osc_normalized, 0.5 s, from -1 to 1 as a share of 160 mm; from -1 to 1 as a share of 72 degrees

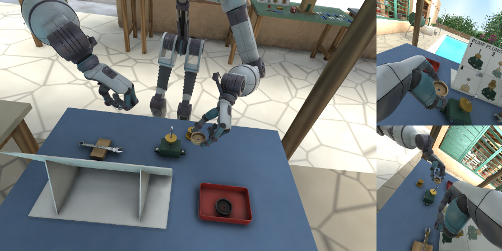R 743 -7 201, 1 1 -100, 1 100 1, 0, tips 24 43 133, 27 70 136, 9 55 85. L 694 277 110, 47 -61 -64, -79 -61 -1, 32, tips 22 -22 153, 21 -94 154, 9 -55 79. Camera 1274 306 716, -71 -10 -69, -23 97 10

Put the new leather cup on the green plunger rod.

[0.000, 0.000, 0.000, 0.000, 0.000, 0.000, 1.00, 0.000, 0.000, 0.000, 0.000, 0.000, 0.000, 0.000, 0.000, 0.000, 0.063, -0.487, 0.375, -0.003, -0.002, 0.092, 0.71, 0.000, 0.000, 0.000, 0.000, 0.000, 0.000, 0.000, 0.000, 0.000]
